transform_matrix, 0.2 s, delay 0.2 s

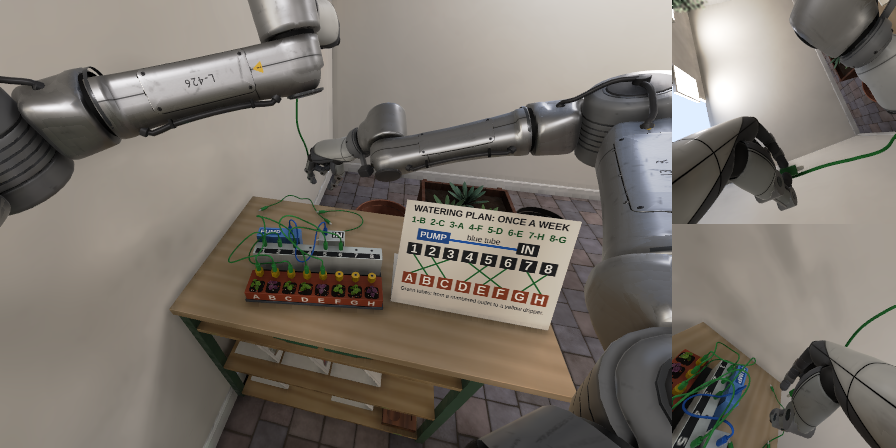R 714 -188 315, 29 5 -96, 60 77 22, 16, tips 15 28 134, 16 74 136, 7 47 80, -11 44 71. L 756 -165 607, 91 22 -36, -24 97 -3, 0, tips 18 -39 121, 20 -61 124, 7 -49 67, -11 -47 60. Base. Head -19 42. Camera 136 -29 714, 70 -24 -67, -32 -95 0
right matrix: -0.750 0.595 0.289 0.714 0.633 0.772 0.052 -0.188 -0.192 0.223 -0.956 0.315; gripper: 0.016; thumb: 0.015 0.028 0.134; index: 0.016 0.074 0.136; middle: 0.007 0.047 0.080; ring: -0.011 0.044 0.071
left matrix: -0.340 -0.245 0.908 0.756 -0.119 0.969 0.217 -0.165 -0.933 -0.034 -0.359 0.607; gripper: 0.000; thumb: 0.018 -0.039 0.121; index: 0.020 -0.061 0.124; middle: 0.007 -0.049 0.067; ring: -0.011 -0.047 0.060
base: 0.000 0.000 0.000
head: -0.328 0.732

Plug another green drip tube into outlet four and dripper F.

right matrix: -0.776 0.428 0.463 0.710 0.456 0.888 -0.057 -0.169 -0.435 0.166 -0.885 0.324; index: 0.016 0.074 0.135; middle: 0.007 0.047 0.079; ring: -0.011 0.044 0.072
left matrix: -0.340 -0.245 0.908 0.756 -0.119 0.969 0.217 -0.166 -0.933 -0.034 -0.359 0.607; thumb: 0.017 -0.052 0.115; index: 0.021 -0.051 0.119
head: -0.326 0.732
